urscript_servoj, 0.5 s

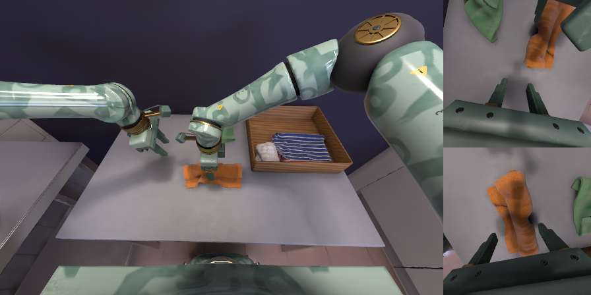R joints 113 -3 -124 95 -96 64 -17, 425 35 884, 5 0 -100, 100 0 5, 85. L joints 115 51 -120 116 107 -64 -6, 468 198 937, 15 -22 -96, -99 -8 -14, 40. Torso joints 308. Base. Head 0 52. Camera 153 0 1337, 62 0 -79, 0 -100 0
servoj([1.9789, -0.0455, -2.1714, 1.6518, -1.6739, 1.1248, -0.3052]) # right
rq_move(58) # right
servoj([2.0024, 0.8980, -2.0925, 2.0291, 1.8733, -1.1224, -0.1032]) # left
rq_move(163) # left
set_torso([0.308])
set_base([0.000, 0.000, 0.0000])
set_head([0.0002, 0.9076])

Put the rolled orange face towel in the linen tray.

servoj([1.9449, 0.0404, -2.1618, 1.6076, -1.5692, 1.1730, -0.5001]) # right
rq_move(76) # right
servoj([1.9619, 0.7608, -2.1007, 1.9148, 2.0504, -1.1495, -0.1616]) # left
rq_move(128) # left
set_base([0.000, 0.000, -0.0001])
set_head([0.0021, 0.9068])
